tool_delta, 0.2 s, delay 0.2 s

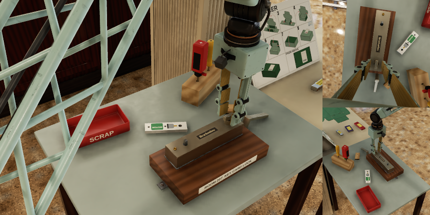R 201 646 774, 0 100 0, -56 0 83, 43. Base. Camera 778, 0 63 78, 100 0 0

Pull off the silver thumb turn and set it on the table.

R500500501500500500460 B500500500
